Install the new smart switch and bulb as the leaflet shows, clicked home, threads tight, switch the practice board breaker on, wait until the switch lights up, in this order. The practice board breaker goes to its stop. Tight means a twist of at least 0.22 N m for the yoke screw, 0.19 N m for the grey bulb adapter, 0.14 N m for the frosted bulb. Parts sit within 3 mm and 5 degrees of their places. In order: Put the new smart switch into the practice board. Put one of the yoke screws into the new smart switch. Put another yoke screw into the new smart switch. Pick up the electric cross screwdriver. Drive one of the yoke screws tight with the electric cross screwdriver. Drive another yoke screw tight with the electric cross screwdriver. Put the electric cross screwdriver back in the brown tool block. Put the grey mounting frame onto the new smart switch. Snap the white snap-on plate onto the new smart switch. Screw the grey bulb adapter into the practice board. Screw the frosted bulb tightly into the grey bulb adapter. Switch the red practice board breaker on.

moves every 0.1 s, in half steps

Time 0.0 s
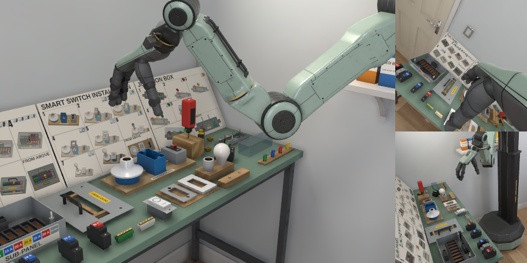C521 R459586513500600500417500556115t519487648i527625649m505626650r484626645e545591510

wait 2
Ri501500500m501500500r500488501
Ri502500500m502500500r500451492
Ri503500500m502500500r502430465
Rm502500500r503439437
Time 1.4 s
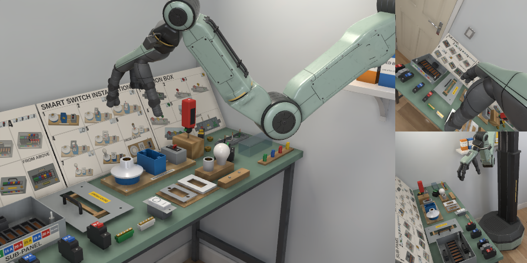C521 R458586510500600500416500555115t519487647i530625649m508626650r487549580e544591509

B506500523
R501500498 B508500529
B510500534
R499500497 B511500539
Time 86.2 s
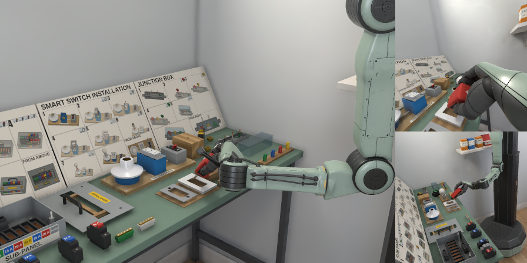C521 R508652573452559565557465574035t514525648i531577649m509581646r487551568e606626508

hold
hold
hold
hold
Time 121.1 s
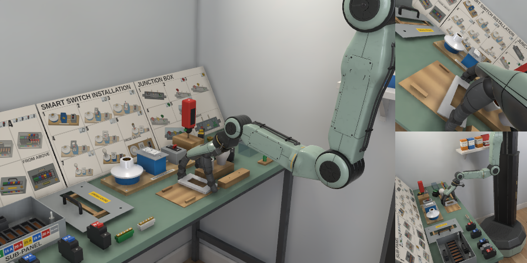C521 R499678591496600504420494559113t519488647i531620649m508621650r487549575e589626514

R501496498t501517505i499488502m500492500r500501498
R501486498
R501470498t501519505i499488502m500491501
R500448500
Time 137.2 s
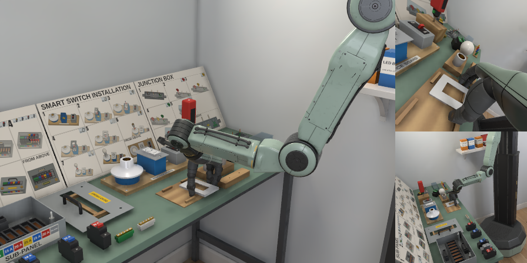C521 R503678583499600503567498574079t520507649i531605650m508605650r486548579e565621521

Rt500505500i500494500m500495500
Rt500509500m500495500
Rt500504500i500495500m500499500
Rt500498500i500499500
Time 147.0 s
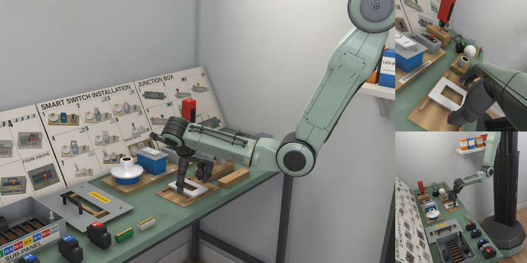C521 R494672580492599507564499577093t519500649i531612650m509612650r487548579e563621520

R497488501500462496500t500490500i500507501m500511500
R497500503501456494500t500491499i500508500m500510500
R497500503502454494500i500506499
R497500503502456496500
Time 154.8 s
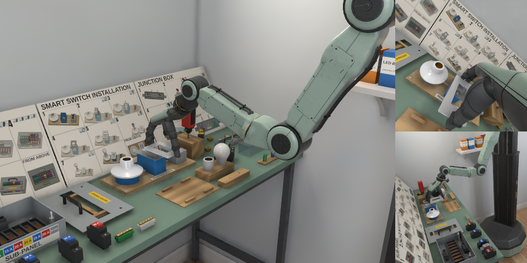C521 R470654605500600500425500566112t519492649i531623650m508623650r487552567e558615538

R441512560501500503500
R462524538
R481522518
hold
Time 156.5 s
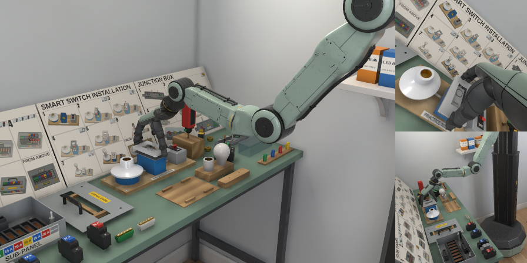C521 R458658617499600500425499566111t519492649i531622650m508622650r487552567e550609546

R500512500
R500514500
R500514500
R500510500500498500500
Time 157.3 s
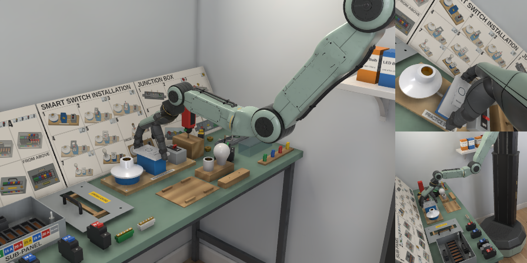C521 R458662617499600500426500567111t519492648i531622650m509622650r487552567e550609546

R501506498500494500500
R502506501500498500500
R502508501
R500516500500502500500
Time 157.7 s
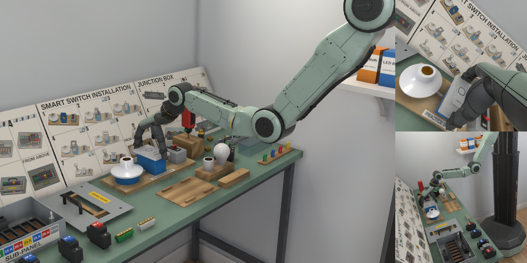C521 R458662617499600500425499566111t519492648i531622650m509622650r487552567e550609546

R500522500
R501526498
R501532498
Rt502538503
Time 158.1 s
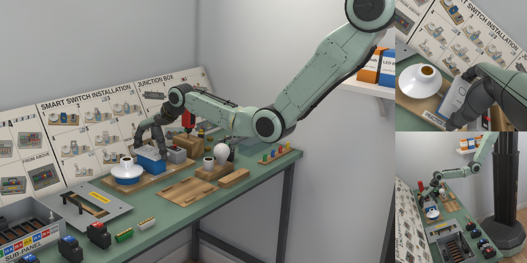C521 R458663617498600501426498567111t518491648i531621650m509621650r487552567e550608546

hold
hold
R503508499
R503490499
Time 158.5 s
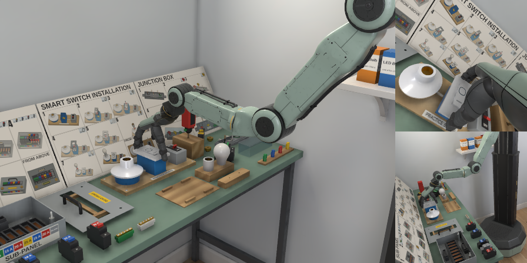C521 R458662617499600500426499567111t518492648i531621650m509622650r487552567e550609546

R502488501
hold
hold
hold
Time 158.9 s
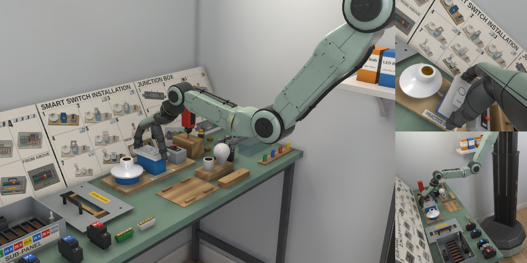C521 R458662617500600500425500567110t519493649i531622649m509623650r487552567e550609546

R500496500t501526503i499486503m499487501
R500498500t500509501i500495501m500496500
Rt500500501i500501500m500501500
R500496500500500500500t500499500
R500486500i500501500m500501500
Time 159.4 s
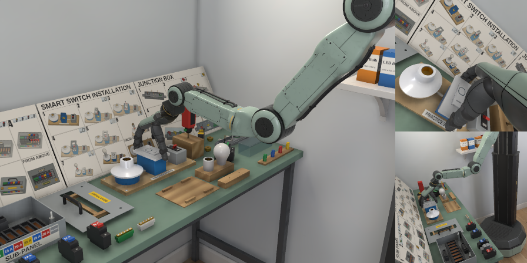C521 R458662617499600500425500567115t519490648i531624649m509624650r487552567e550609546

R500476500m500501500
R501470498t500498500i500503500m500502500
R501468498t500497499r500498504
R500480500t501497499r500499506
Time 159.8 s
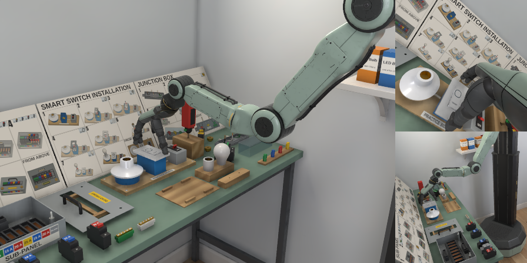C521 R458655617499600500425499567115t518488648i531626649m509625650r487552568e550608546

R500494500i499499501m499500500r500499506
Rr500499507
hold
Rr500498505
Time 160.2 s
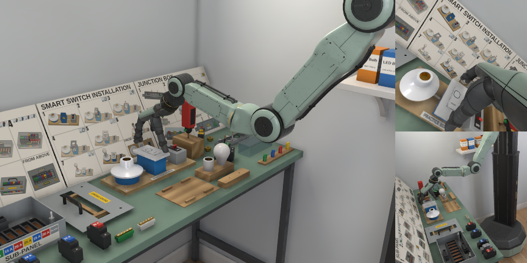C521 R458655617499600500425500567115t519487647i530624650m508626650r487550577e550608546

hold
R500498500
Rr500500501
hold
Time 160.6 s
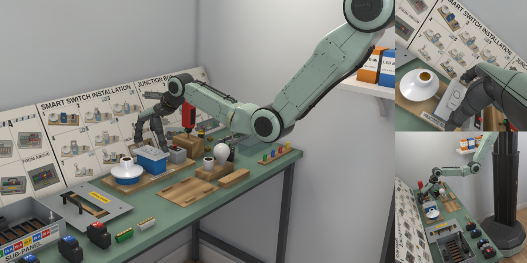C521 R458654617499600500425500567115t520487647i530623650m508626650r487548580e550608546

hold
R525480498500492500500t500505501i500497500m500496500
R553464494500484500500t500508501i500494500m500493500
R582474492500476500500t500511501i500491500m500490500
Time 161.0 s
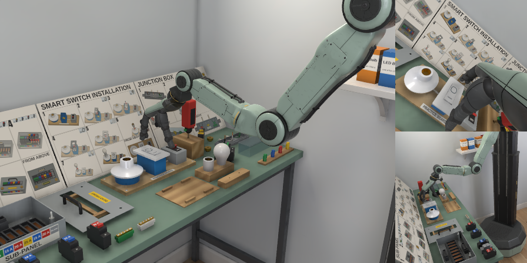C521 R465649617499600501420499560108t520492648i530617651m508621650r487548580e554611545

R602490490498470499500t500510501i501493499m500489500
R614500488498468499500i501493499m500489500
R614502488498468499500t500505499i500492499m500489500
R612504488499466497500t500502498i500490500m500489500
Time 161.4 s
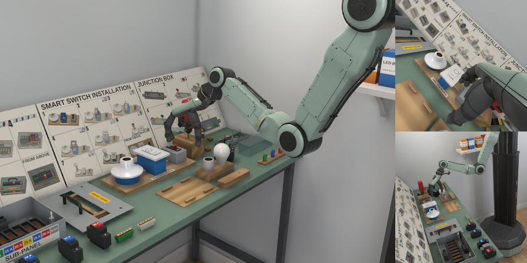C521 R490649614499600501408499540085t520502649i531607650m508607650r487548580e568618541

R610506489499468497500t500506499i500490500m500489500
R594526490497474497500t500508500i500489500m500489500
R570546493497480497500t500510500i500495500m500495500
R538554497498488499500t500511500i500495500m500496500
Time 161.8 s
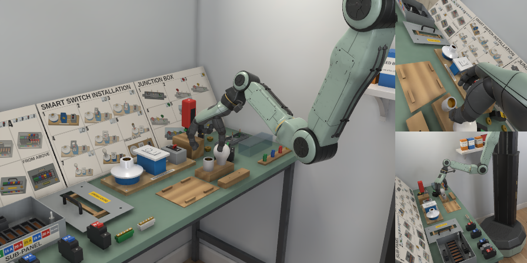C521 R508656612499600501403499522065t520512649i531596650m508596650r487548580e578621538

R516552498498494499500t500504500m500497500r500500499
R503532497t501517498i499489499m500489498r500500497
Rt499500500i500499500m500499500r500499500
R500500500t499500500i500501500m500501500r500500501
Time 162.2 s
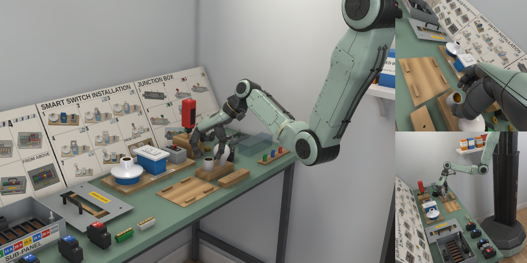C521 R509661612500600500402500521050t520521648i530590650m508590649r487548579e580622536

Rt499495500m500505501
R500502500t500499500i500502500
R499518502
R501534503
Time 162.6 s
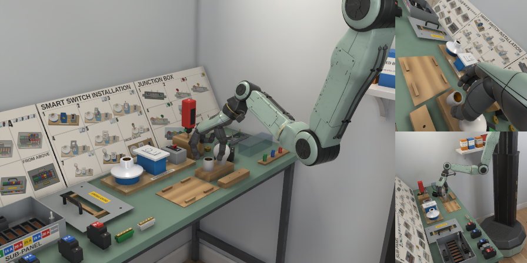C521 R509664612500600500402500521056t519518648i531593650m508593650r487548580e580622536

R502538501
R500532500
R501520498
hold
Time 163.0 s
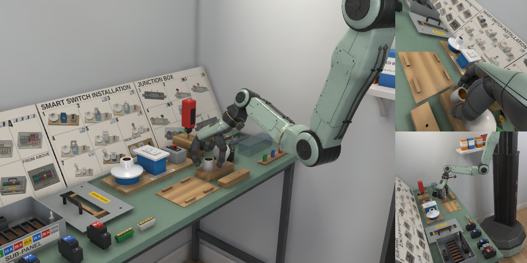C521 R509670612500600500402500521056t519518649i531593650m508593650r487548580e580622536

hold
hold
Rt500504500i500497500m500497500
Rt500507500i500493500m500493500
Rt500510500i500490500m500490500
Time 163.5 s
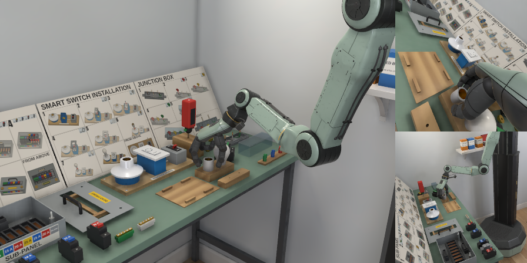C521 R509670612500600500402500521047t519523649i531589650m508589650r487548580e580622535

Rt500511500i500489500m500489500
Rt500501500i500499500m500499500
Rt501509498i500496499m500496498r500500498
Rt501517496i499492498m500492497r500500496
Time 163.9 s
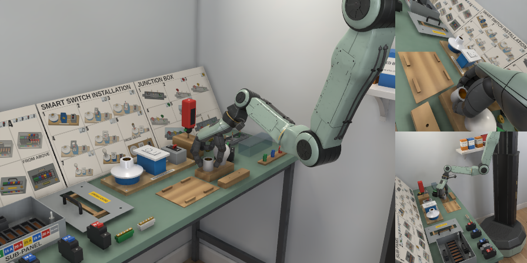C521 R509670612500600500402500521033t520531648i531583650m508582649r487548579e580622535

Rt502525493i499487497m500487496
Rr500500496
Ri499488497r500500497
Rt502522494m499489497r500500497
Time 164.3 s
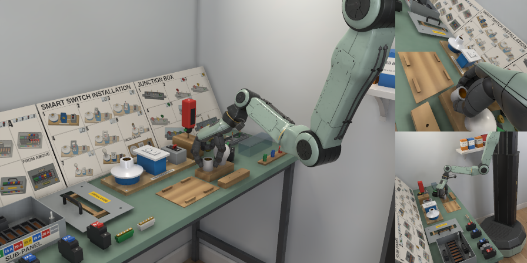C521 R509670612500600500402500521030t520532648i531581649m508581649r487549574e580622535

Rr500501497
R500484500r500501497
R500456500
R499432502m500489496r500501497
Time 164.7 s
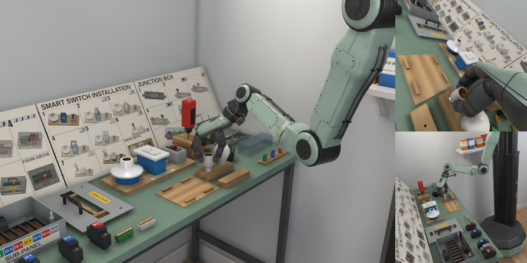C521 R509665612500600500402500521029t520532648i531581649m508580649r487549571e580622536

R500418500
R483418495
R454424491498496499500r500501498
R422444484498490499500
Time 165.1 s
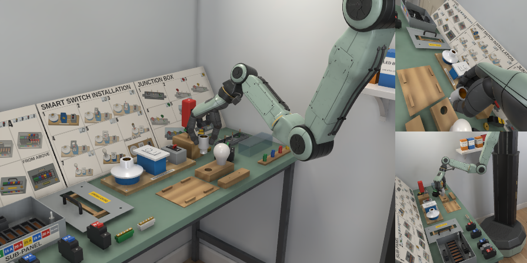C521 R502646611500600500402500519030t520532648i531581649m508580649r487551568e576620540

R397472477500488500500
R383492473500488500500
R377498471500488500500
R377498473500486500500
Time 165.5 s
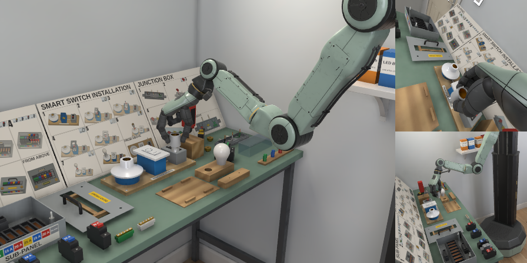C521 R476644605501600500400501509030t520532648i531581649m508580649r487551567e563614546

R377498473501486503500
R377498473501486503500
R376500470501486503500
R387502473501488503500
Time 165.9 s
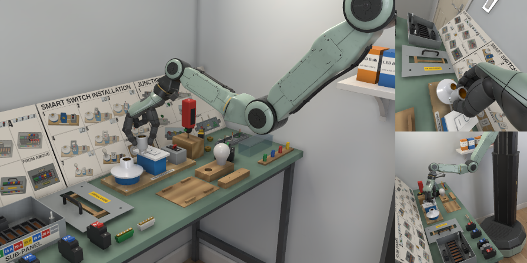C521 R449644599502600500400502498030t520532648i531581649m508580649r487551567e546604550

R413506480501492503500
R445506487500494504500
R478504495
R497500501
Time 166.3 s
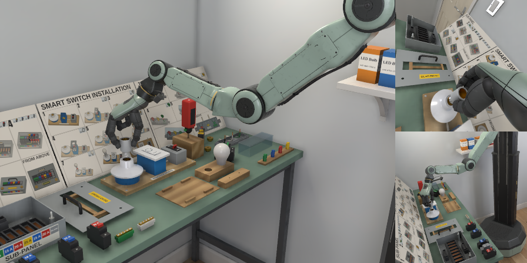C521 R439646597501600500400501495030t520532648i531581649m508580649r487551567e537597552

hold
hold
hold
R498512499
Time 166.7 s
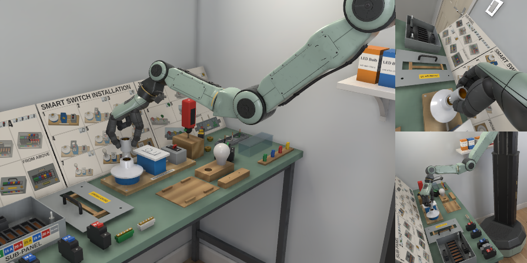C521 R439646597500600500400500495030t520532648i531581649m508580649r487551567e538597552

R500524500
R500528500
R500524500
R501518498
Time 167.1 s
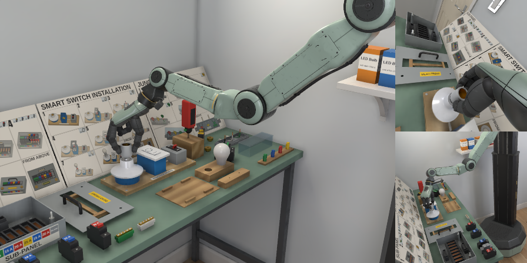C521 R439651597500600500400500495029t520531648i531580649m508580649r487551567e538597552

hold
hold
R498508499500526500500
R500510500500550500500
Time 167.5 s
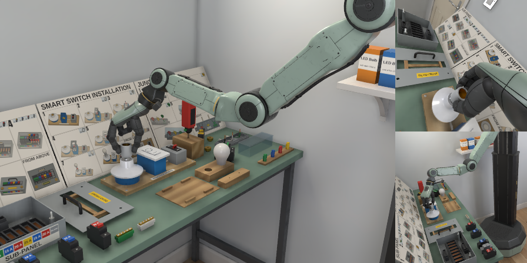C521 R439651597499600500400499508029t520531648i531580649m508580649r487551567e539599550

R500508500500558500500
R498510499501560498500
R498510499501562498500
R498508499500562500500
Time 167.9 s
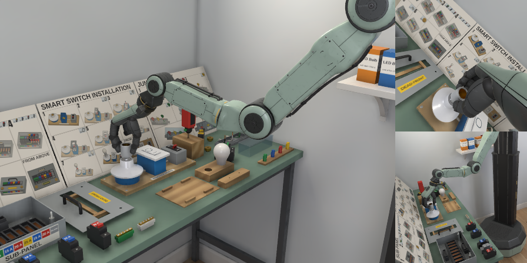C521 R439651597500600500414500551029t519531648i531580649m508580649r487551567e541604542

R498508499500562500500
R499510502501562498500
R499508502501564498500
R498508499503564499500
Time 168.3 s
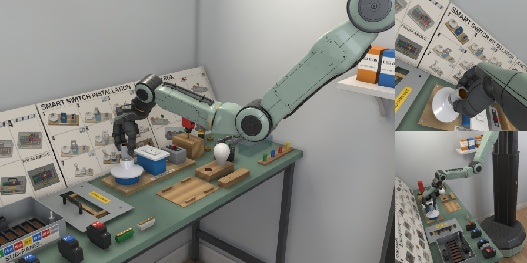C521 R439651597499600499446500584029t519531648i531580649m508580649r487551567e537604537

R497510501503566499500t504524493r500501500
R499508502501566498500
R499508502501556498500
R499508502501544498500
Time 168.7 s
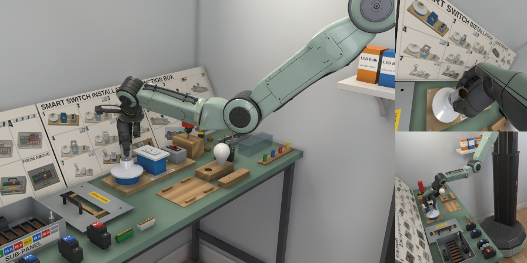C521 R439651597499600500488500599029t519531648i531579649m508579649r487552567e528598535

R499508502501526498500
hold
hold
R499506502t503518495i498493498m500493497
R498502504t501506499i499497500m500497500
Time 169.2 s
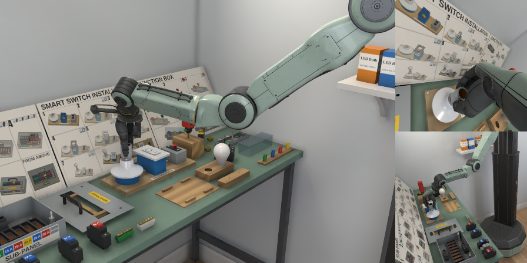C521 R439651597500600500495500600030t519531648i531580649m508580649r487552567e525595535

R500498511t500499500i500501500m500501500
R498492519500500500500
R487488525500494500500t500501500i501502500m500502500
R477488527500488500500m500502500
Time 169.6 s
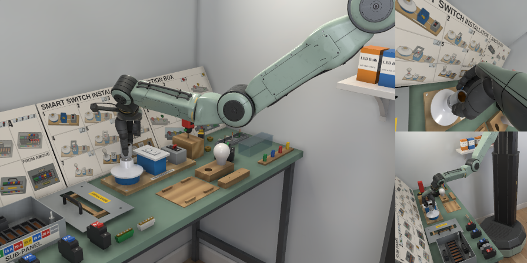C521 R438650599501600500493500600040t518521649i531580649m508580649r487552567e524593537

R473488527502486501500t502506499i500504500m500503500
R475490526501486503500t502508498i500506500m500506500r500498503
R481492529499486502500t500511498i500506500m500506500r500497507
R488494532500486500500t498511498m500505501r500497509
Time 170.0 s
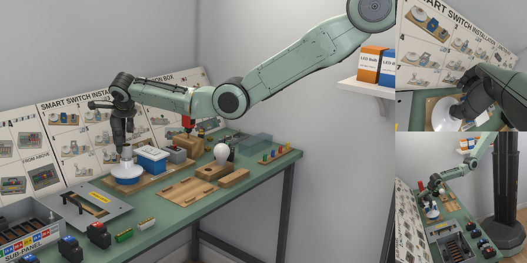C521 R433649603501600500482500598049t523518649i531586649m508586649r487550570e521588540

R498494536502486501500t496511499i499502501r500498508
R509498534499484502500t494509499r500499505
R521502527500484500500r500500503
R528502516500484500500t493501500
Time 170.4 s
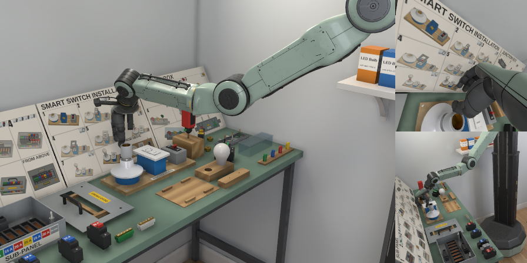C521 R434649610501600500472500596038t521531647i530588650m508588650r487548578e523589544

R530502502500484500500t495496500r500500501
R529502489500484500500t496494501r500500501
R522502479500486500500t498492501
R516504474500486500500t500490501
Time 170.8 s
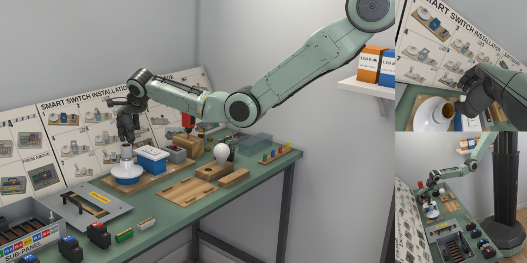C521 R439649609500600500461500592037t515532647i530588650m508588650r487548580e531597542

R505504469500484500500t502489502
R495502467500484500500t504490501
R487502470500486500500t506492501
R480500476499486502500t508495501
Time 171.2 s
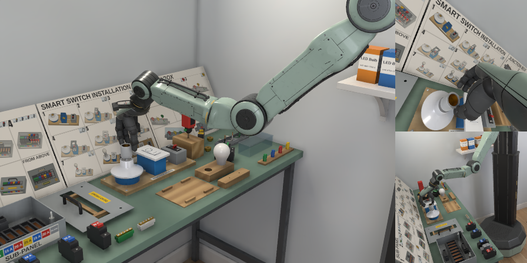C521 R440649603500600501450500587049t512520648i530588650m508588650r487548580e534601540

R476500481499486502500t510499501
R472500484500486500500t510503501
R470500489500486500500t510507500
R469498495499488502500t507511500
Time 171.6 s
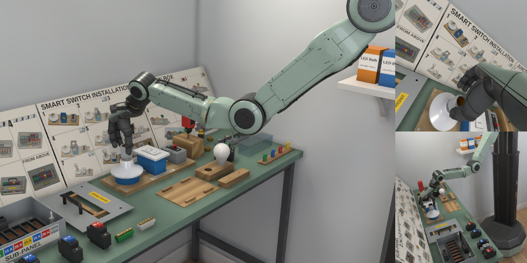C521 R435650600501600500442500581056t519513649i530588650m508588650r487548580e533600539

R470498504499486502500t504513499
R471498511500486500500t501513499
R475498522500486500500t498512499
R484498528499486502500t496509499
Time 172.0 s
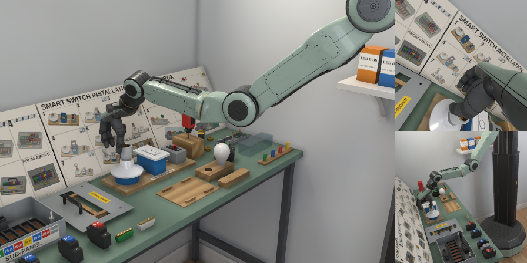C521 R428650601501600500432501574044t526525649i530588650m508588650r487548580e528594543

R495498531501486503500t495505499
R508500532502484501500t494501500
R519500526500484500500t492498500
R528502516499486502500t492495501
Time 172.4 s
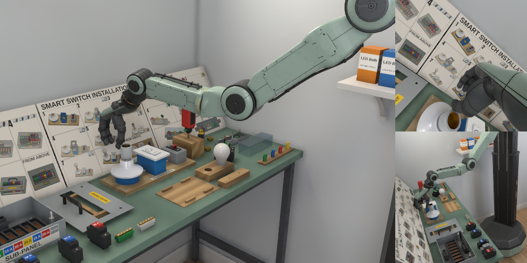C521 R429649607500600500425500566037t523533648i530588650m508588650r487548580e529593547

R533504504500486500500t492492501
R533504490500484500500t495490501
R527504479500484500500t498488501
R516502472498484499500t501489501
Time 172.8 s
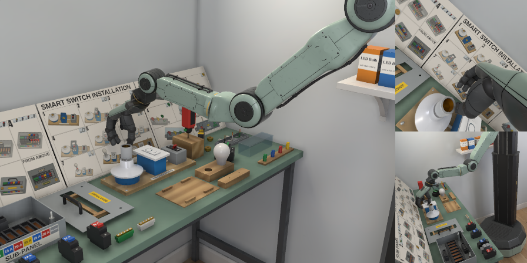C521 R435650606500600501418500557041t514528648i530588650m508588650r487548580e535598546

R506502470498486499500t503490501
R500502470500486500500t505493501
R494500469500486500500t507497501
R488500473500486500500t509500501
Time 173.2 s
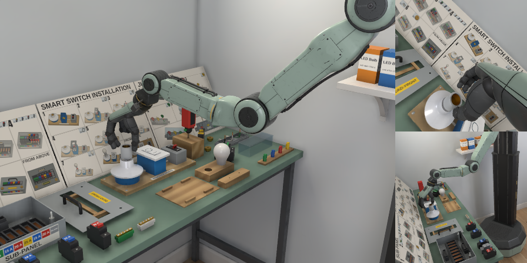C521 R436650600500600501412500547053t513516649i530588650m508588650r487548580e537601544

R482500475497486501500t509504500
R479500478497486501500t509508500
R472500484500486500500t507511499
R469498491500486500500t504512499
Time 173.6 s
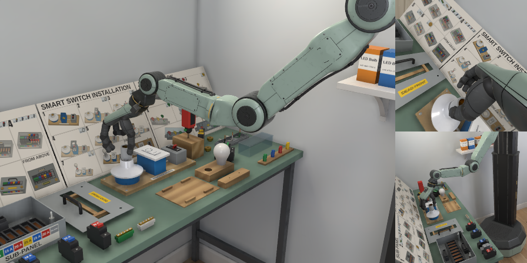C521 R433650596500600500408500538055t521514649i530588650m508588650r487548580e535599544

R468498499500486500500t501513499
R470498509499486502500t498512499
R476498520499484502500t496509499
R484498528502484501500t494506499
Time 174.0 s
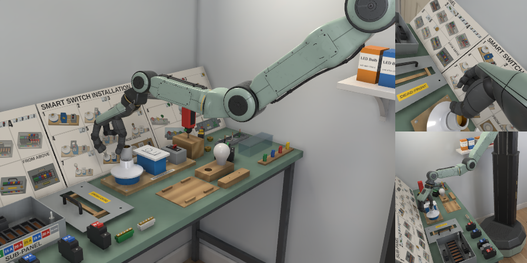C521 R426650596501600500404501526041t526528648i530588650m508588650r487548580e530592548

R496498533502486501500t493501500
R510500533499486502500t492498500
R522502525499484502500t492495501
R530502517500484500500t493492501
